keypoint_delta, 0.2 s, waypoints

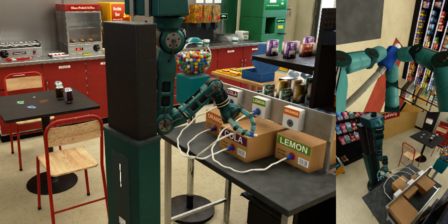R 341 523 1366, 63 53 -57, -1 -72 -69, 16, tips 0 -17 151, 13 8 149, -15 9 151. Base. Camera 739, 0 31 95, 100 0 0

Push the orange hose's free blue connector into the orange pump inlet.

R520501506522504545535496536t500533477i500500500m538477465 B500500500
